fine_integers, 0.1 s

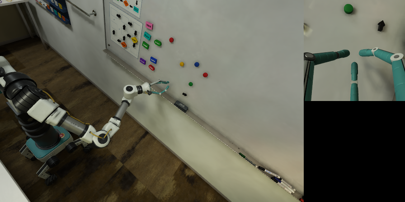R 783 -550 1018, 87 -48 5, 8 4 -100, 24, tips 0 -18 199, 16 9 199, -16 9 200. Base. Camera 22 -830 1819, 55 26 -79, 63 -76 19
78267,-54962,101800,-8338,15375,-15537,2378,0,-1813,19926,1577,905,19942,-1597,945,19971,0,0,0

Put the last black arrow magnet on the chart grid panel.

79389,-62507,98784,-11642,15012,-19056,2408,0,-1807,19929,1638,920,19897,-1604,993,19928,3,-22,1
